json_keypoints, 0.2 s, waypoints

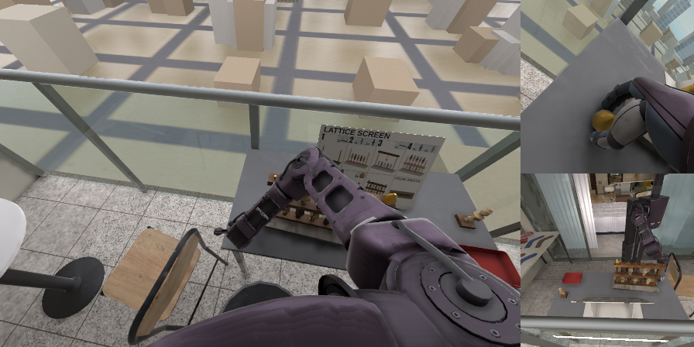R 379 -40 19, -6 3 -100, 87 -48 -6, 40, tips 13 13 104, 20 66 105, 6 66 105, -9 35 53, -18 34 48. Base. Head -15 54. Camera 121 -20 723, 56 -15 -81, -25 -97 0
{"arm": {"points": [385.8, -43.7, 138.4, 352.7, -25.9, 20.5, 405.5, -55.0, 16.8], "thumb": [12.7, 12.8, 104.5], "index": [19.8, 65.7, 105.0], "middle": [5.6, 66.0, 105.3], "ring": [-8.5, 34.6, 52.7], "little": [-18.1, 33.5, 47.6]}, "base": [0.0, 0.0, 0.000], "head": [-0.255, 0.949]}

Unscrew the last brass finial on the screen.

{"arm": {"points": [385.6, -43.7, 138.2, 352.5, -25.9, 20.3, 405.3, -55.1, 16.6], "thumb": [12.8, 11.7, 104.5], "index": [19.8, 66.1, 104.9], "middle": [5.5, 65.8, 105.3], "ring": [-8.5, 33.4, 55.2], "little": [-17.5, 33.1, 49.1]}, "base": [0.1, 0.0, 0.000]}
